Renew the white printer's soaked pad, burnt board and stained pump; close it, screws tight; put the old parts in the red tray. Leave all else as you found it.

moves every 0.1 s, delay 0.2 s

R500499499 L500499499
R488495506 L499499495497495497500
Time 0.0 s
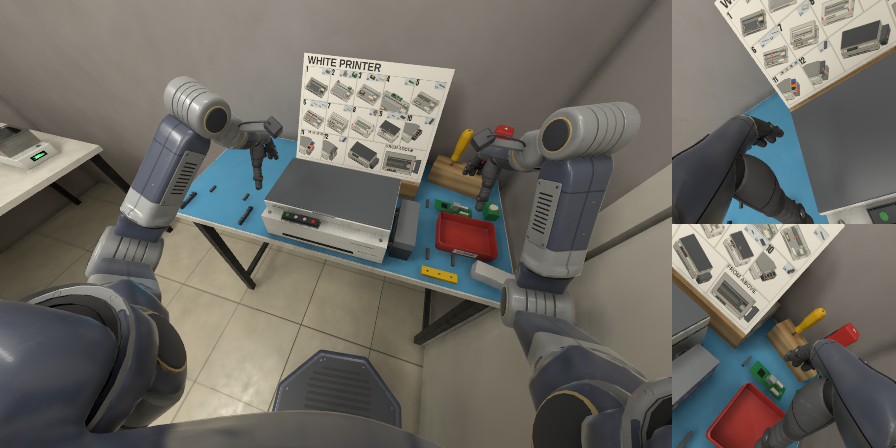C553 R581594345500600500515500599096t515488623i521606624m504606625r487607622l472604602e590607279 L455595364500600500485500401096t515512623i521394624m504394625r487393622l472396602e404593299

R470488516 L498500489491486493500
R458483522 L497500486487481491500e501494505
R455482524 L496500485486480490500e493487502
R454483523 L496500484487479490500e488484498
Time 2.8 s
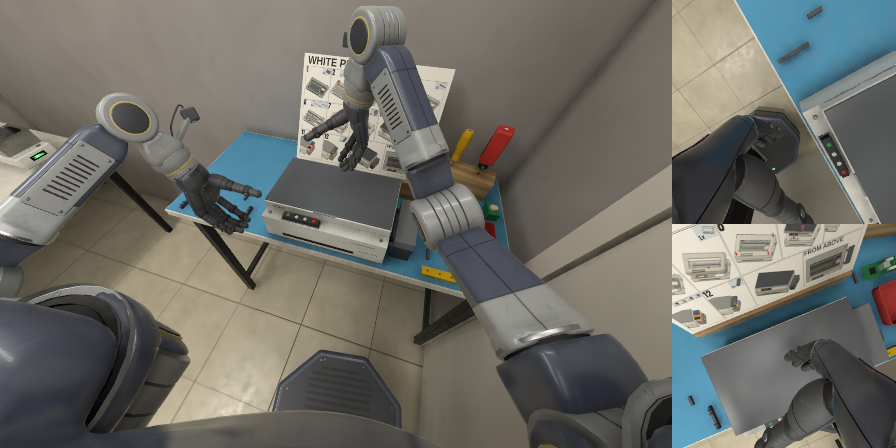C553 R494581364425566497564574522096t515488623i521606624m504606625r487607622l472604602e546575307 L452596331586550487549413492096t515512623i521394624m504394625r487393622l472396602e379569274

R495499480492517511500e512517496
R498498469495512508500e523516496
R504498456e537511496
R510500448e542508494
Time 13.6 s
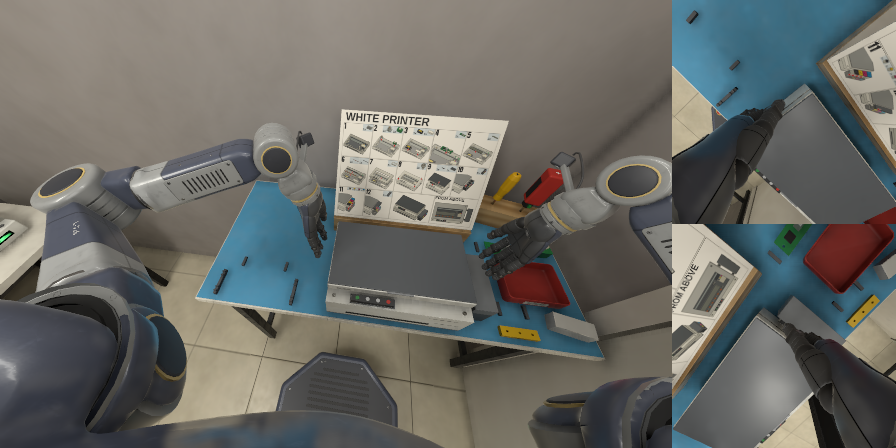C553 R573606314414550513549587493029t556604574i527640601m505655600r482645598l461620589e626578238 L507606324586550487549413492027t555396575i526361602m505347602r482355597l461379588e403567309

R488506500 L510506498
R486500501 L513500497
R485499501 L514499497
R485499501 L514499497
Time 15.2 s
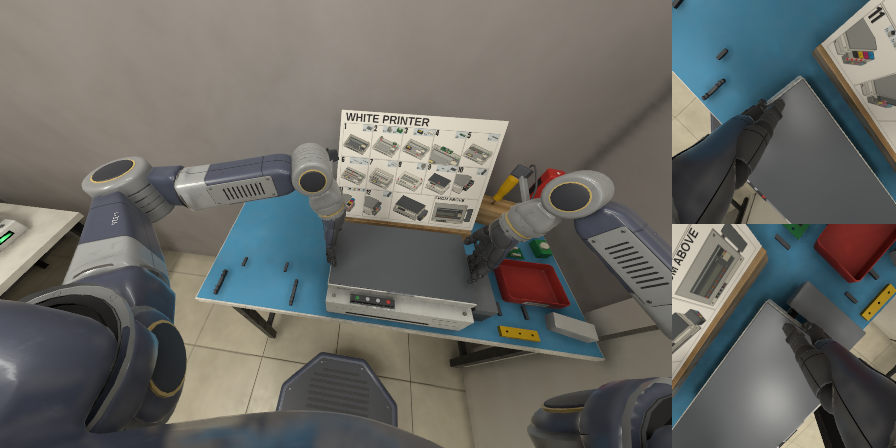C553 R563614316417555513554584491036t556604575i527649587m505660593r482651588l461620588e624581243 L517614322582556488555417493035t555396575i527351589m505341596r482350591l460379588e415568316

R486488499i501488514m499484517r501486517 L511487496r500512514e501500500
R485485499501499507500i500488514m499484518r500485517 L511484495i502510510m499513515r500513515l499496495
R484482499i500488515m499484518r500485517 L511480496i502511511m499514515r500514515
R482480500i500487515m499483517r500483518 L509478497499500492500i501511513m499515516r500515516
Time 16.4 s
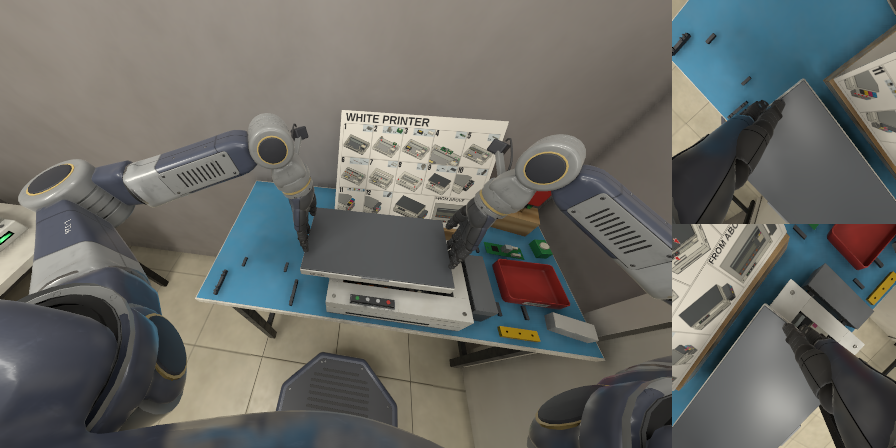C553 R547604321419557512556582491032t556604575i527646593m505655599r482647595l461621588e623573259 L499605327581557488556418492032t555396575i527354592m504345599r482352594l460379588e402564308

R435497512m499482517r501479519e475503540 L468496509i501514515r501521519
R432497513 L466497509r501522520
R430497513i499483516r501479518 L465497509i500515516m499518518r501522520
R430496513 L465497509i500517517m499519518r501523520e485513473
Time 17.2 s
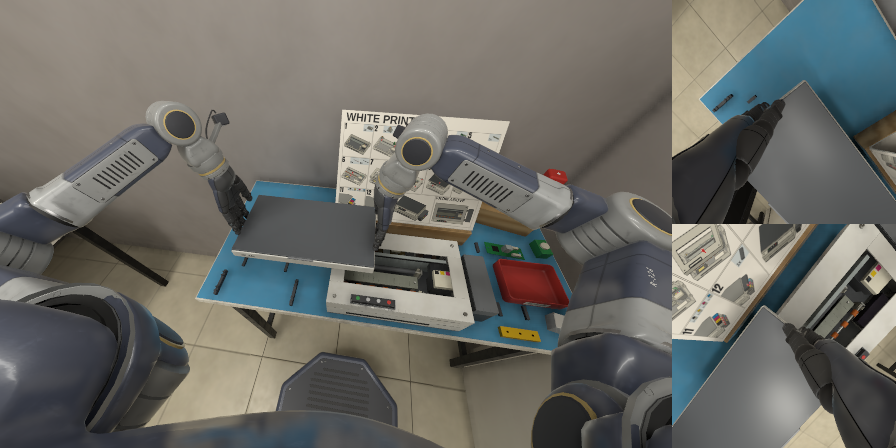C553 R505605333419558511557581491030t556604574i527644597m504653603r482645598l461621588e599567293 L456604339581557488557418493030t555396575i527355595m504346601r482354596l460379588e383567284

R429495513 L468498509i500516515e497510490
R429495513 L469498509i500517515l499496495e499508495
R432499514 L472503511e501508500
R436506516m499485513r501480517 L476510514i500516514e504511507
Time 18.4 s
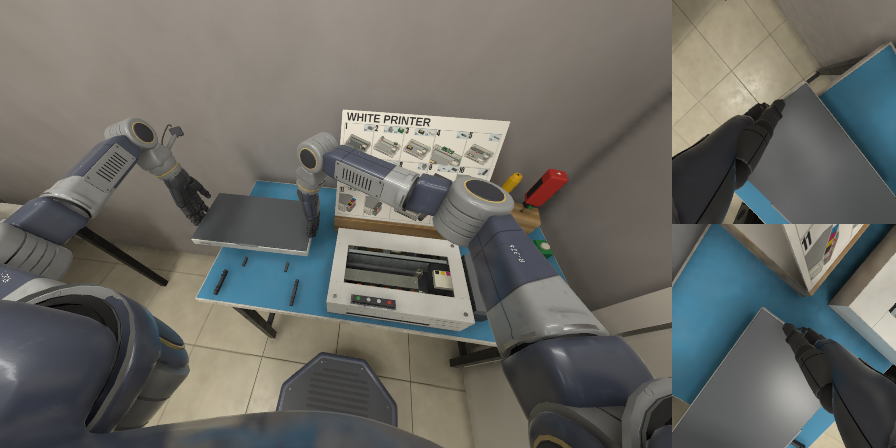C553 R466627355419558511557582492029t556604575i527643597m504652603r482645598l460621588e556572307 L416626361581557488557418493028t555396575i527357597m504348604r482357599l460379588e385573284

Ri499485514
Rm499486513 Li500516514r502518515
Rr501481516 Lm500514512
hold
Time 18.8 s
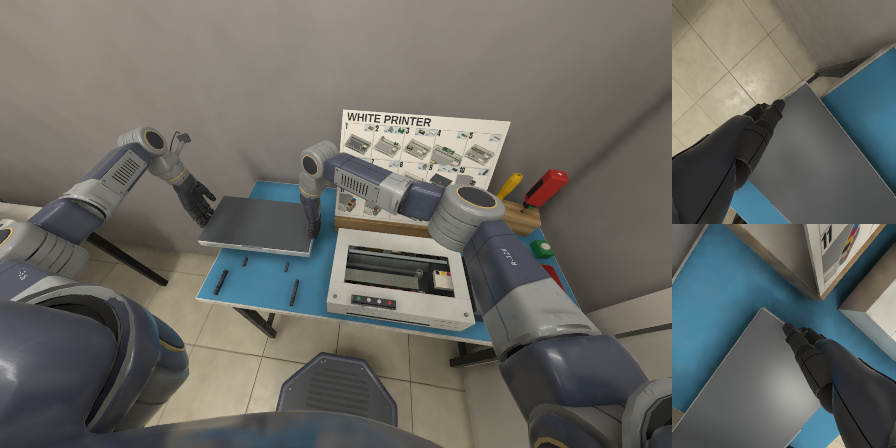C553 R467631357419558512557582492029t556604575i527643597m504652603r482645598l460621587e554576307 L416630362581557488557418493028t555396575i527357597m504348604r482357599l460379588e387576286

R480493497m499487512 Lm500513511r501517514
R480495495l500502498 L524500497
R481497494502501510500 L524504497499502489500i499515514r501516514
R482500494502502510500i499485513 L525507496500503489500
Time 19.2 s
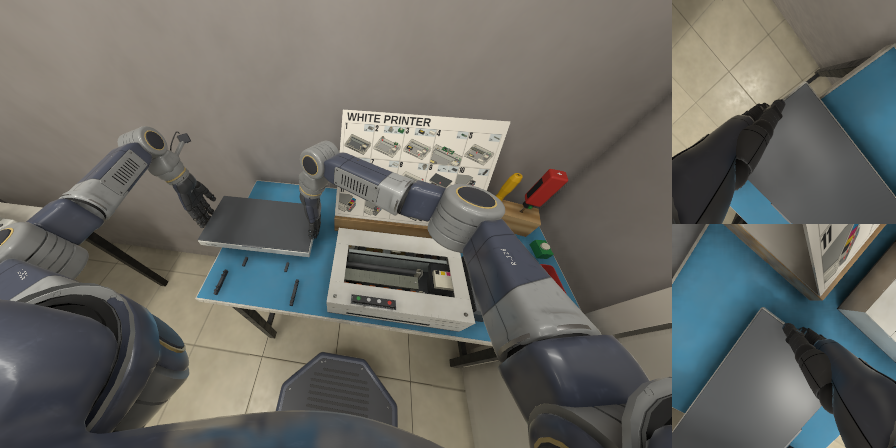C553 R467631357419558512557582492029t556604575i527643597m504652603r482645597l460621587e554576307 L416630362581557488557418493028t555396575i527357597m504348603r482356599l460379588e387576286

R482502494502502510500m499488512 L525508496500503489500r501516514
R482501495l500500499e499507498 L524506497
R481499496 L523504497
R481498497 L523503496
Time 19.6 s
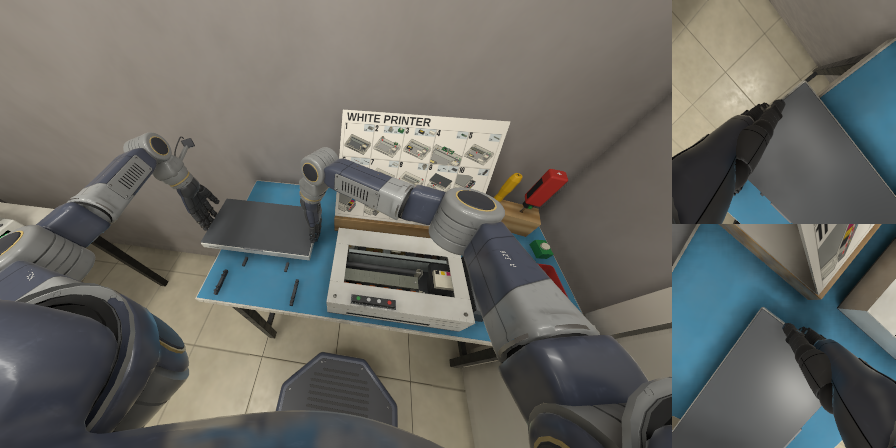C553 R467635356420558514558581491029t556604575i527643597m504653603r482645597l460623585e555577306 L417634363582556487555417491029t555396575i527356596m504347602r482355598l460379588e388578287

R481497496m499488511 L523502496
R481495497 Lm500514513r502516514
Rl500500501
Rr502481516 Li499517515
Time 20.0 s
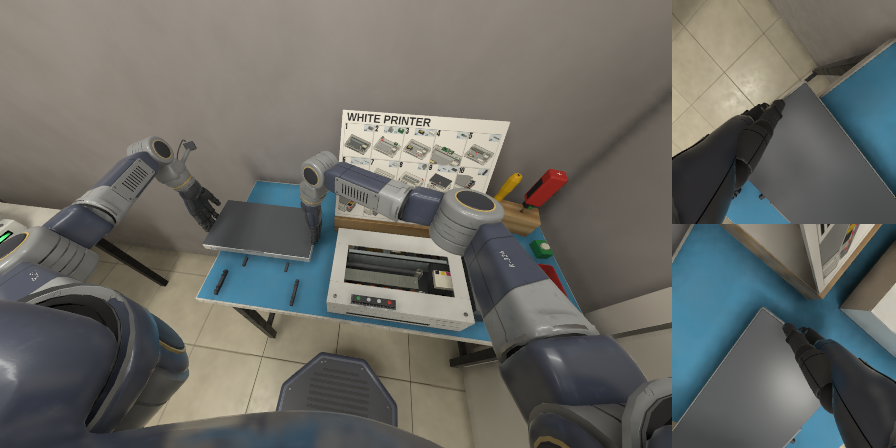C553 R467636356420558514558581491029t556604575i527643597m504653603r482645598l460623585e555578306 L417636363582556487555417491029t555396575i527356596m504347602r482355598l460379588e388579287

Ri499486513m499489510
R485494497l500500499 L519498497
R497494496501500511500m499490510l500499500 L511498498
R508495495501499511500 L503497499499500491500m499513512
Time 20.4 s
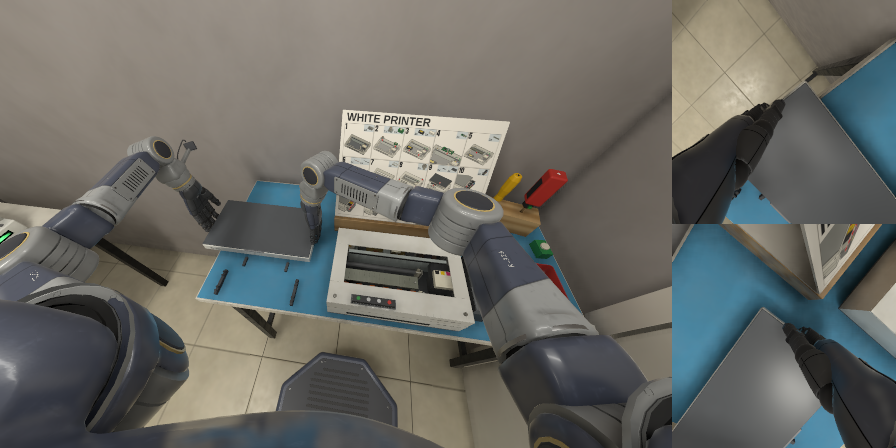C553 R467637356420558514558581491029t556604575i527643597m504652603r482644598l460623585e555578306 L417636363582556487556417491029t555396575i527357597m504348603r482356598l460379588e388579287

R516495496i499489510 L497497500
R518487496i499489509m500496504r502485511l500501500e525502496 L491496500499499494500i498513510m499509508r502512509e504497508
R512466497500500505500i499493505m500501499r501490506e518489500 L486496500i499509507m500504504r501507504
R507451498i500501499m501508492r500499501e511480503 L485489500i499504503m500497498r500499499
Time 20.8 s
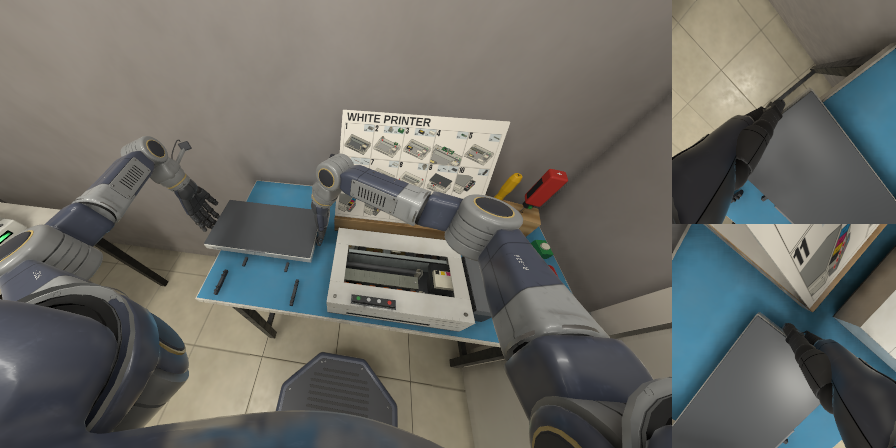C553 R473635355416553513552585492019t556604575i526633607m503644612r483633608l460622585e563580305 L413636364584552487552415492019t555396575i526367607m504358612r483366608l460379588e389579288

R506447499i501510492m501509491r499513490l499500500e506477504 L491471499i500494495m501488489r499488490
R514451497500498500500i501511490m501507492r499514490l500499500e510477502 L503458496503500498500i501487490m501488488r498487490
R531464493501494496500i501509492r499514488e520480498 L519463491511503495500i501487489m501491490r499488490l500501500
R545478490502491493500i500507493e527487494 L533474486518507492500i501491492r499494495
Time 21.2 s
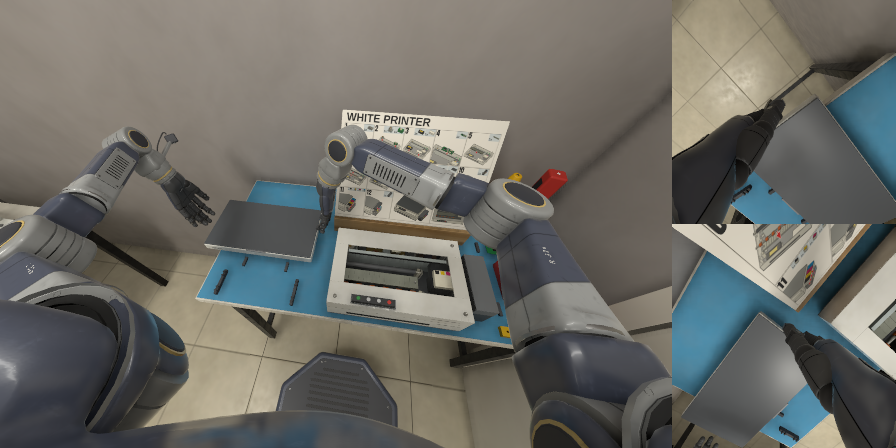C553 R477615354415551512550586492024t556604575i526635606m504651605r483634608l460623585e569572306 L409627364586550487549413492019t555396575i525371610m504353609r484364606l460379588e389575290

R551487489502490493500r500505495e532492490 L542482483522508490500i501494493m500498498r500497497
R552492489501490493500e532492488 L545485482523508490500i500496496r500499498l499496495
R552494489501490492500e530492487 L546486482524509489500r500498497
R551494488501490492500e530491485 L546487483524509489500r500498498
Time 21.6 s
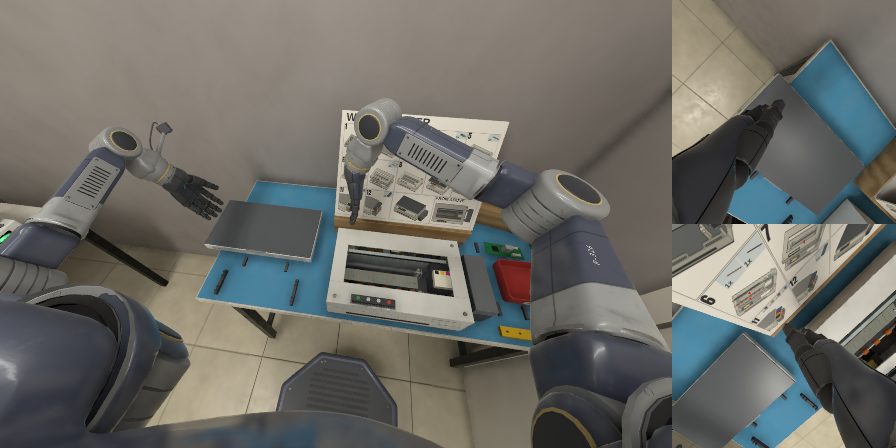C553 R496607351419559503559581501029t556604574i526643597m505653602r483645598l460622585e581566303 L424617359590542492537414464029t555396575i527358598m505347602r483356599l461382591e382579276

R551493488501490492500e528490484 L547487482523508489500i500500499
R552493489502490492500e527491483 L547486482524508490500i500499498e509520487
R552493489502490492500e526491481 L546486482524508490500i500500499r500498498l500498497e521537480
R551494488501490492500e524491480 L546487482524508489500e531547483
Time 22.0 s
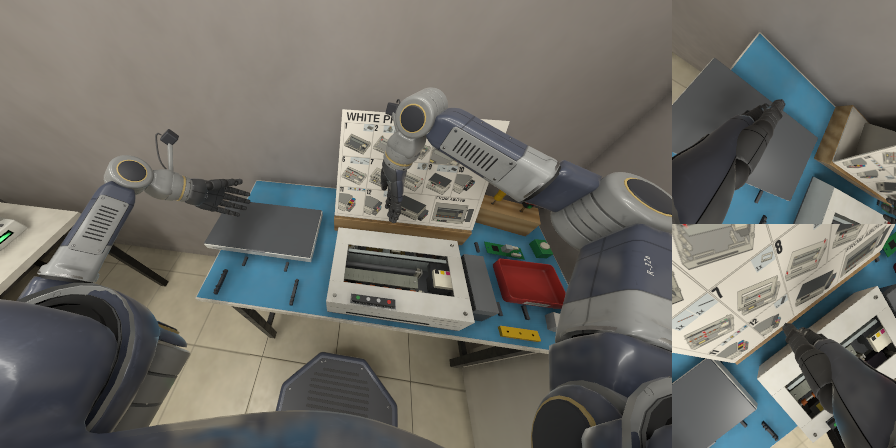C553 R519604345427568493567573512029t556604574i526644597m505653602r483645598l460622585e595562296 L444610351595530492517430431030t555396575i527357597m505346602r483355597l460379588e384595262

R551493489501490492500e523490479 L547487483524508489500i500501501e532540486
R551494489501490491500e522491478 L547487483523509490500
R551494490501490491500e519491479 L547487483523509490500
R551493492502490492500e518492478 L547487483523508490500
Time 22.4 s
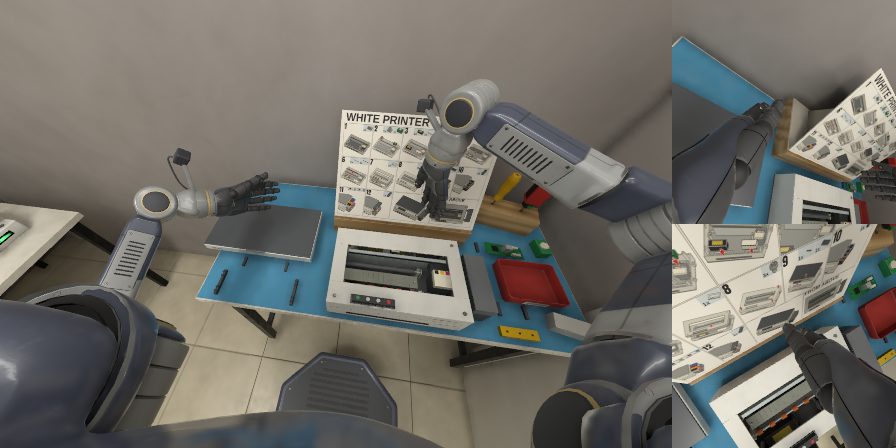C553 R542602340438577484573564525029t556604574i526644597m505653602r483645598l460622585e606558287 L465604344598518489498458409030t555396575i527357596m505346602r483354597l461380588e395611254

R552493494502490492500e517492477 L546487483524508490500
R552493497502490492500e513490480 L539489485520507491500
R551493500503489492500e512492480 L521494492510504495500
R550492503505488492500e512492478
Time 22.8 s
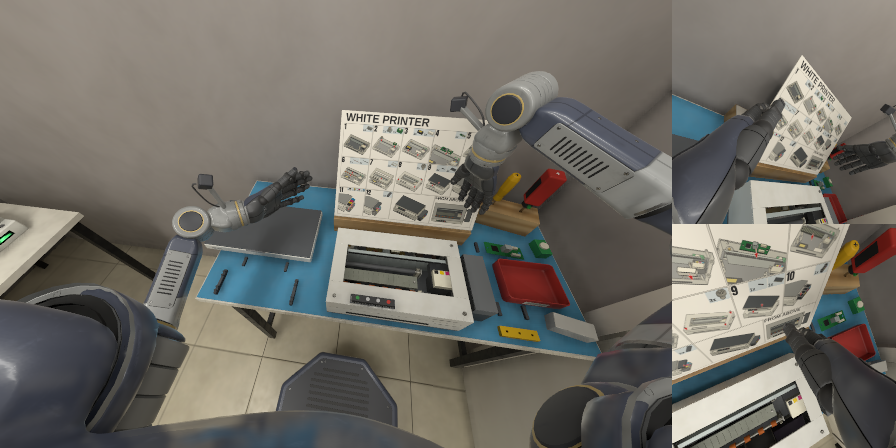C553 R565599337451584478575554538029t556604574i526644597m505653602r483645598l460622585e615554277 L485598337598509481482494402029t555396575i527357597m505346602r483354597l461380588e411624251

R550492506507488492500
R550492508508487492500
R549492510509487493500
R549492512509488493500e507499483
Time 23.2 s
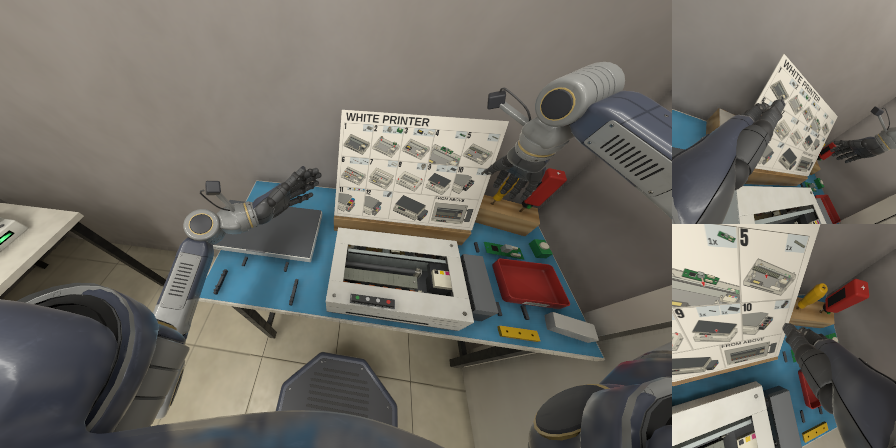C553 R588596340466591477573541555029t556604574i526644597m505653602r483645598l460622585e620551267 L488597336598507480480500402029t555396575i527357597m505346602r483354597l461380588e415627251

R549492514508488492500e505499487
R548492515508487492500e504502490
R547493515508487493500e503504493
R548493515508488493500e502505495
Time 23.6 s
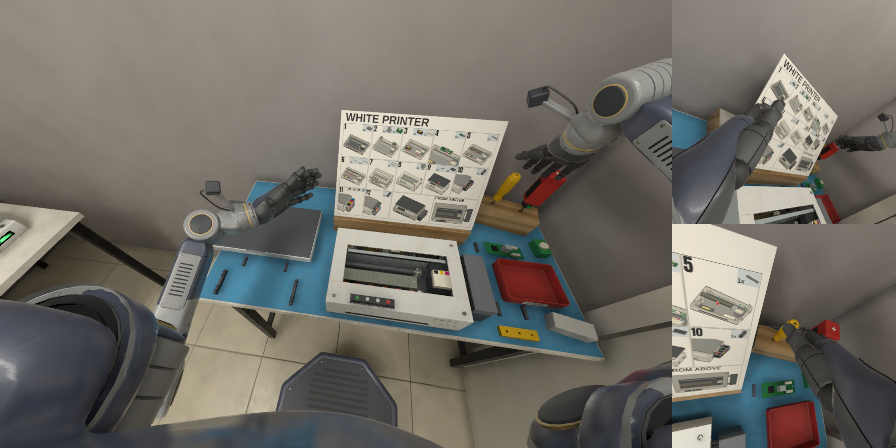C553 R611594346480597483564526573029t556604574i526644597m505653602r483645598l460622585e623551260 L488597336598507480480499402029t555396575i527357597m505346602r483354597l461380588e415627251

R549492515509488493500e502507496
R548492515509488493500e501507499
R548492515508488493500e499506505
R539494512507489494500 Le500503501
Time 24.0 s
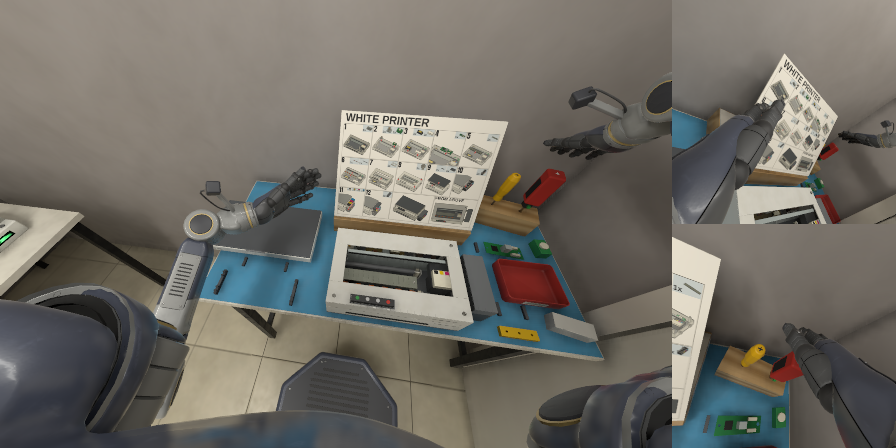C553 R633591353492599493550510586029t556604574i526644597m505653602r483645598l460622585e624554257 L488598336598507480480499402029t555396575i527357597m505346602r483354597l461380588e415627251

R520497506504494496500
hold
R498497500501500499500
hold
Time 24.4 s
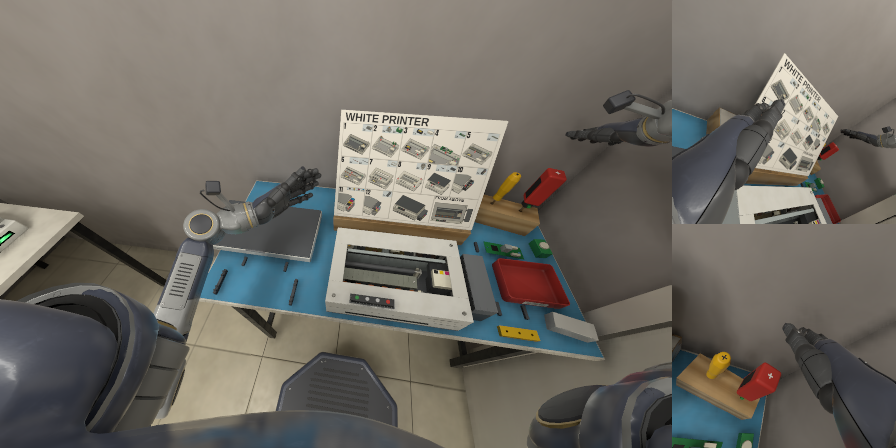C553 R647589357500600499540501592029t556604574i526644597m505653602r483645598l460622585e624556259 L488597336598507480480499402029t555396575i527357597m505346602r483354597l461380588e415627251

Rt501499500i500499501
Rt516486508i499493508m500496505r500499501
Rt523458526i497484515m499483514r501491508l501498503
Rt507429542i495469523m499470519r503482515l505492510
